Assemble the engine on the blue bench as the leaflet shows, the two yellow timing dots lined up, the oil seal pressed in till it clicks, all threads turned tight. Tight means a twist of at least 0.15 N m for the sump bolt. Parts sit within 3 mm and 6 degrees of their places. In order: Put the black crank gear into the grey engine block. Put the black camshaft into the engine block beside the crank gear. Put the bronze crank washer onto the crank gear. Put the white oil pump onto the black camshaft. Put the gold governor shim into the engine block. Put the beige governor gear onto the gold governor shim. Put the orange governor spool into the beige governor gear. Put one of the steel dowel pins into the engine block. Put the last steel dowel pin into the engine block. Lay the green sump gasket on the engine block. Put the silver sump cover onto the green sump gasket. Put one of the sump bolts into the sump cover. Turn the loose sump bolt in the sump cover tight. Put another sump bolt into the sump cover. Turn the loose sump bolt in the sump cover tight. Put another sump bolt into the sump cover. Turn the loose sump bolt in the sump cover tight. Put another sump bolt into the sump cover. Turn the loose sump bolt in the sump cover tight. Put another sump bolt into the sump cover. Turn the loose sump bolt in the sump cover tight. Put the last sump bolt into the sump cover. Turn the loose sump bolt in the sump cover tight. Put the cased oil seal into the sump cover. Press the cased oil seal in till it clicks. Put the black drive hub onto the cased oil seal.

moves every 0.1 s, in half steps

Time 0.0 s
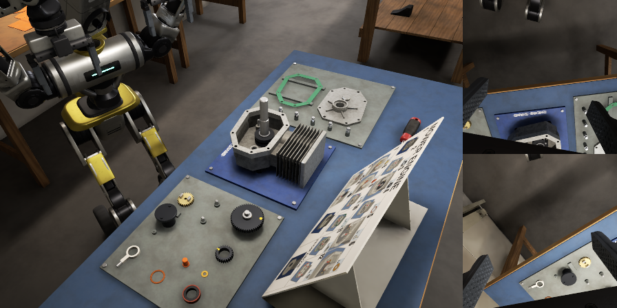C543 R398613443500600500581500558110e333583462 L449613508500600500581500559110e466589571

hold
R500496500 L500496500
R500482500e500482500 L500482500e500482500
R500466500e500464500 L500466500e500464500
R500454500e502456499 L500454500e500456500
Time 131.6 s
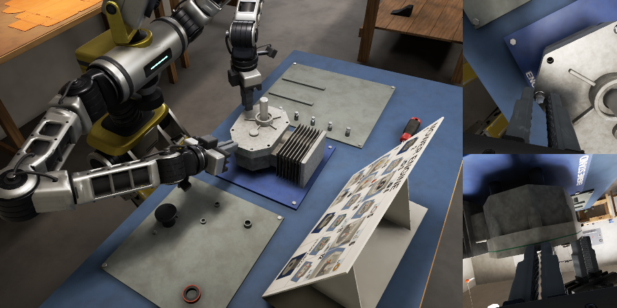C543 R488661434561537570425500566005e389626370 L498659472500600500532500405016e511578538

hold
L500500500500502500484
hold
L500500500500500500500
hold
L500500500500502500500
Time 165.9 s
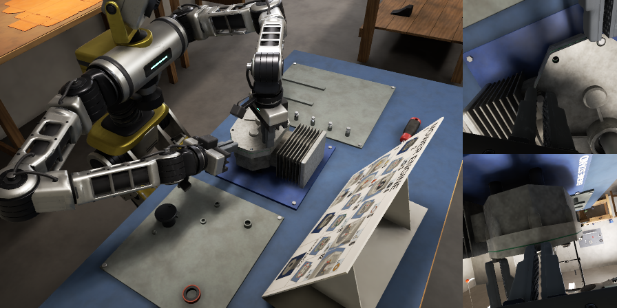C543 R488661434561537569425500566005e389626370 L510659431500600500474500596009e516608503

L502500499500618500500
L502500499500620500500
L502500499500620500500
L502500499500620500500
L502500499500620500500
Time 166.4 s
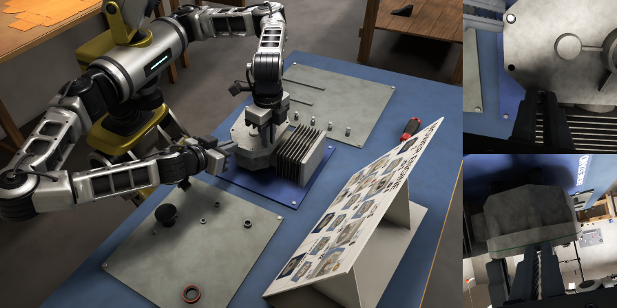C543 R488661434561537569425500566005e389626370 L510659431500600500575500566009e517611503

L502500499500620500500e500502500
L502500499500612500500
L502500499500570500500
hold
L502500499500504500500
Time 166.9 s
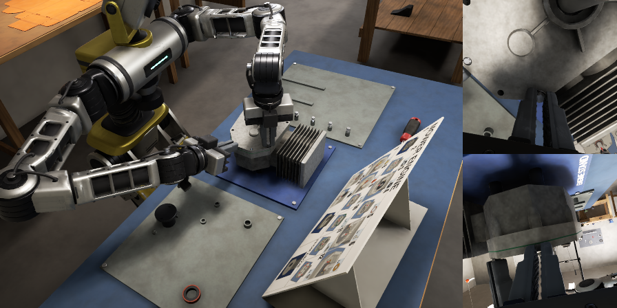C543 R488661434561537569425500566005e389626370 L510659431500600500600500507009e517612503

hold
hold
L502500499498498501510
L502500499498498501507
hold
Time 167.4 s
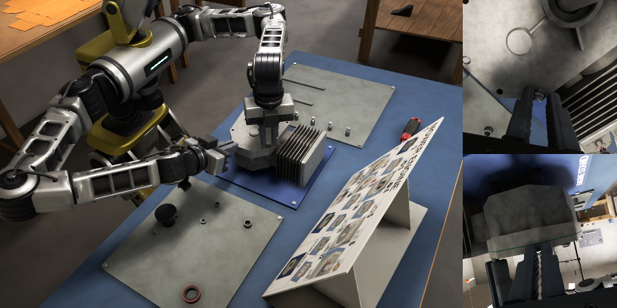C543 R488661434561537570425500566005e388626370 L510659431500600499600500507016e517612503

hold
L500502500502496499500
L500500500502468499500
L500500500500436500500
L501500502498408501500
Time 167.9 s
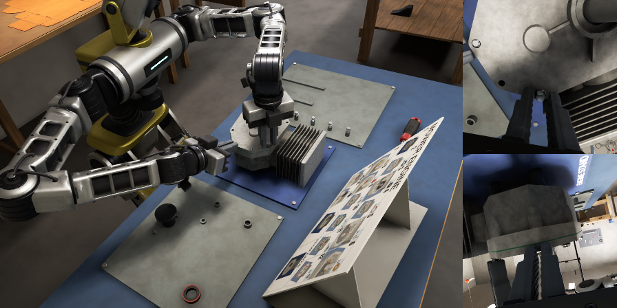C543 R488661434561537570425500566005e389626370 L510659431500600500592500539016e517612502

L501500502500390500500
L500500500500382500500
L500500500500380500500
L501500502500380500500e498488501
L502500499500380500500
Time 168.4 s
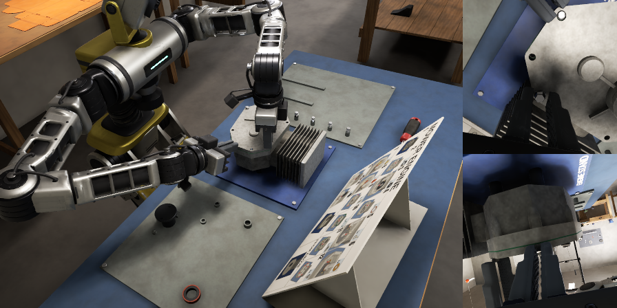C543 R488661434561537570425500566005e389626370 L510659431500600500507500600016e516610503

L500500500498380501500
L500502500498380501500
L502500501500380500500e496484501
L501500502500380500500
L500500500500380500500
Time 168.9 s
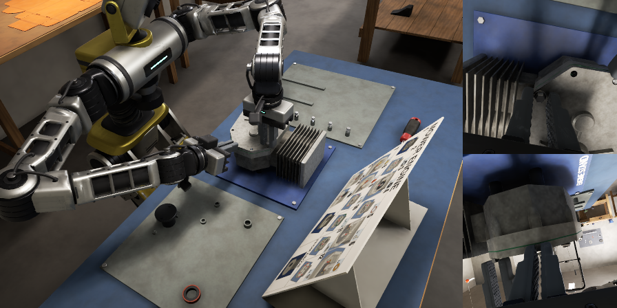C543 R488661434561537570425500566005e389625370 L510660431500600500413500549016e516606503

L500500500500380500500
L500498500500380500500
L501500502500380500500
L502500499498380501500e492478502
L500500500500380500500
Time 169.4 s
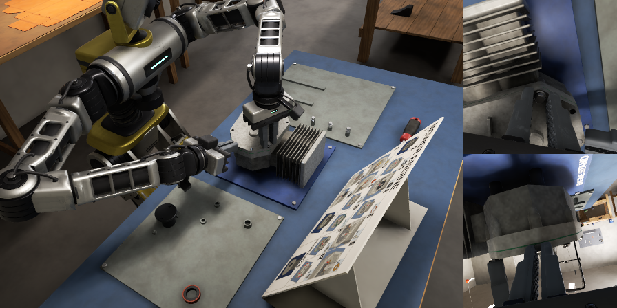C543 R488661434561537570425500566005e389626370 L510659431500600500418500443016e514602503

L500500500500380500500
L500500500500380500500
L501500502500380500500
L501500502500380500500
L502500499500380500500
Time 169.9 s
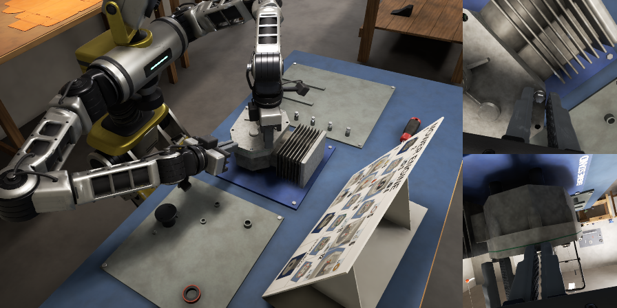C543 R488661434561537570425500566005e389626370 L510659431500600500516500401016e512598503

L500500500500388500500
L501500502500430500500
L501500502500476500500
hold
hold
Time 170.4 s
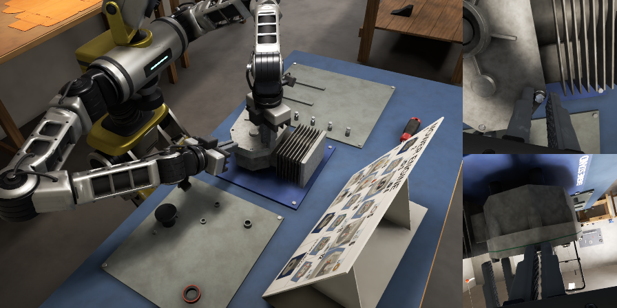C543 R488661434561537570425500566005e389626370 L510659431500600500556500417016e511595503

L500500500500500500484
hold
hold
hold
L502500499500518500500
L502500499500548500500
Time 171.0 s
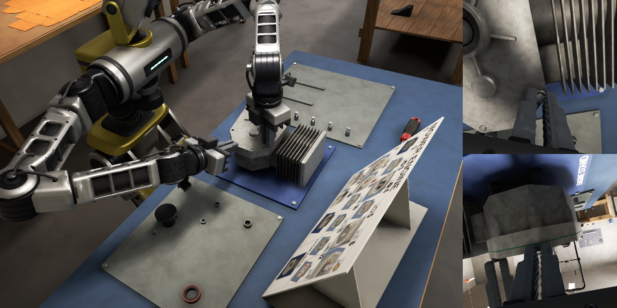C543 R488661434561537569425500566005e388626370 L510659431500600500551500414009e511595503

L502500499500578500500
L502500499500604500500
L502500499501616502500
L502500499501620502500
L502500499498620501500
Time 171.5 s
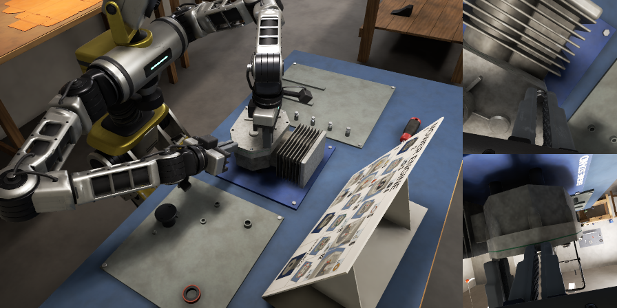C543 R488661434561537569425500566005e388626370 L510659431500600501461501408009e513600503

L502500499498620501500e507512502
L502500499498620501500
L502500499498620501500
L502500499500618500500
L502500499500618500500
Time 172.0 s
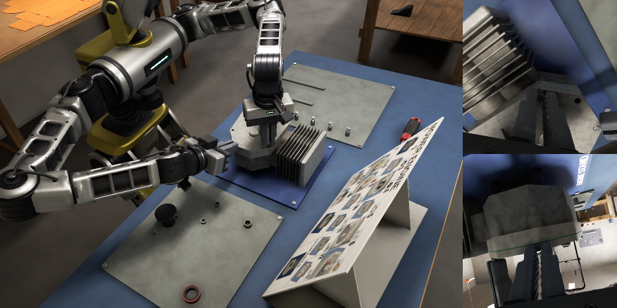C543 R488661434561537569425500566005e389626370 L510659431500600500400500495009e515604503

L502500499498620501500
L502500499498620501500
L502500499500620500500
L502500499500620500500
L502500499500620500500
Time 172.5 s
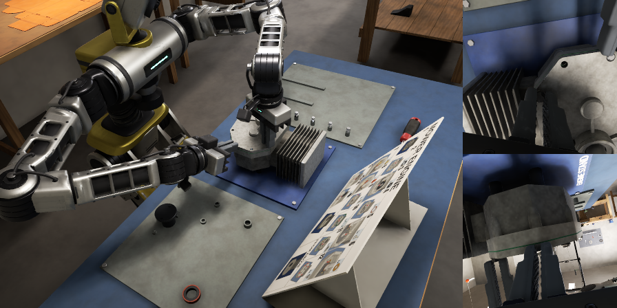C543 R488661434561537569425500566005e389626370 L510659431500600500452500588009e516609503

L502500499500620500500e500502500
L502500499500620500500
L502500499500620500500
L502500499500620500500
L502500499500620500500
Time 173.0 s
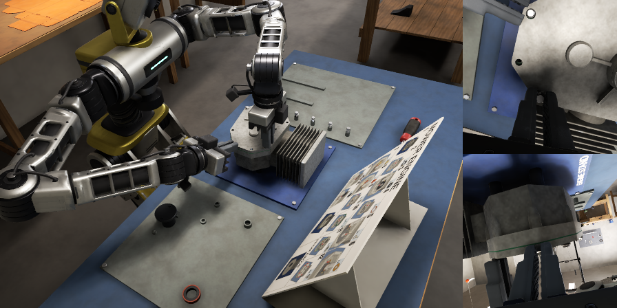C543 R488661434561537569425500566005e388626370 L510660431500600500559500581009e517611503

L502500499500620500500
L502500499500620500500
L502500499500594500500
L502500499500546500500
hold
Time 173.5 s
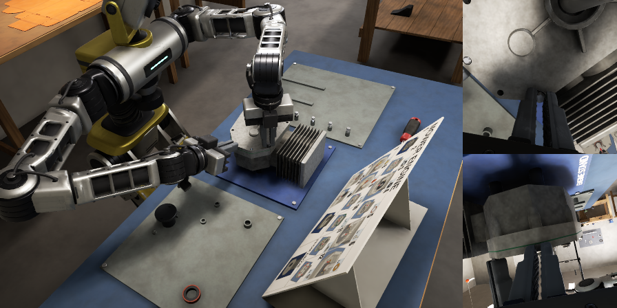C543 R488661434561537569425500566005e389626370 L510660431500600500600500507009e517613503

hold
L502500499500498500510
L502500499500498500507
hold
hold
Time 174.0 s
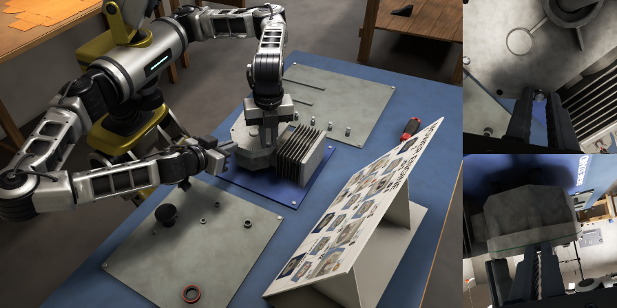C543 R488661434561537570425500566005e388626370 L510660431500600500600500507016e517613502

L500500500500494500500
L500502500498468501500
L500502500498436501500
L501500502501408502500
L501500502501390502500
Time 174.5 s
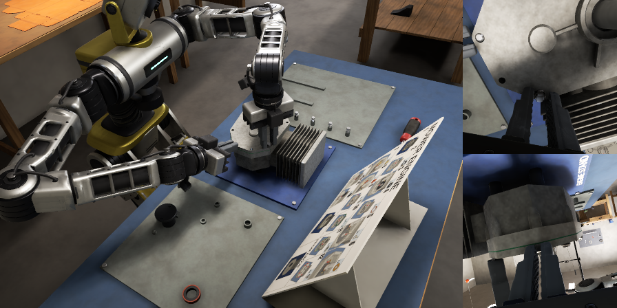C543 R488661434561537570425500566005e388626370 L510660431500600500588500548016e517612503

L501500502500382500500
L500500500500380500500e497482503
L500500500500380500500
L500500500500380500500
L500500500500380500500
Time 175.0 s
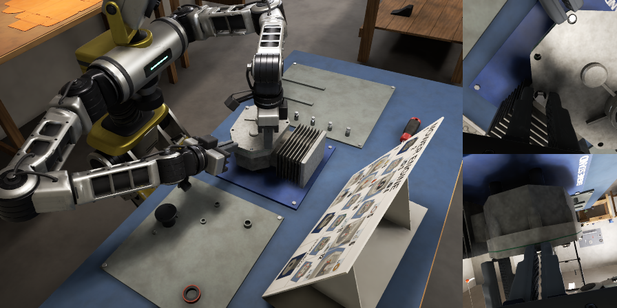C543 R488661434561537570425500566005e389626370 L510660431500600500495500600016e516609503

L502500501500380500500
L502500501500380500500
L501500502500380500500
L500500500498380501500
L500500500498380501500
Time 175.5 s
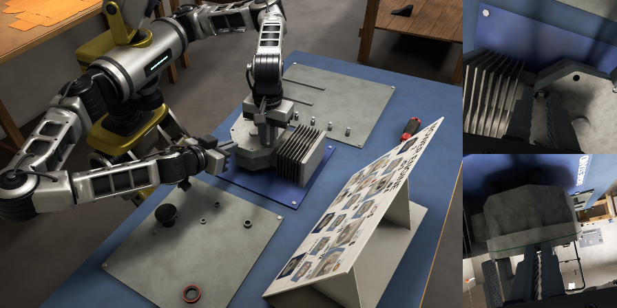C543 R488661434561537570425500566005e389626370 L510660431500600500408500539016e516606503

L500500500500380500500
L500500500500380500500
L501500502500380500500e494480500
L502500501500380500500
L500500500500380500500
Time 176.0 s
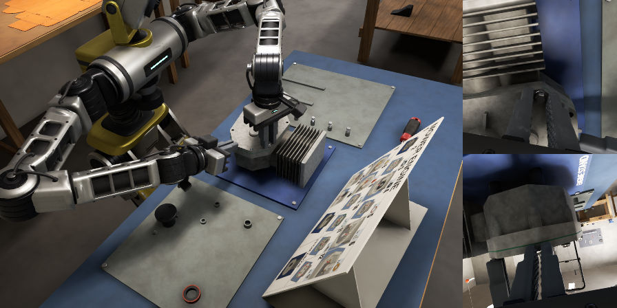C543 R488661434561537570425500566005e389626370 L510660431500600500425500434016e514602503

L500500500500380500500
L500500500500380500500
L500500500500380500500e487478499
L501500502500380500500
L502500501500390500500
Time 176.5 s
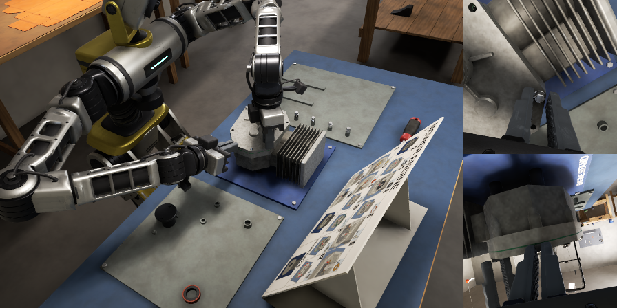C543 R488661434561537570425500566005e389626370 L510660431500600500528500404016e511597503

L502500499500430500500
hold
hold
hold
L501500502498500501484
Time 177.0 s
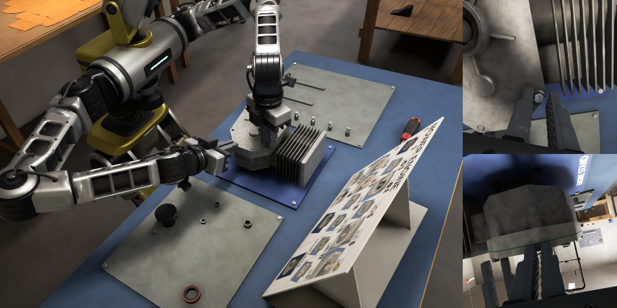C543 R488661434561537570425500566005e389626370 L510660431500600500556500417016e510596502

hold
L502500499500500500500
hold
L502500499500518500500
L502500499500548500500
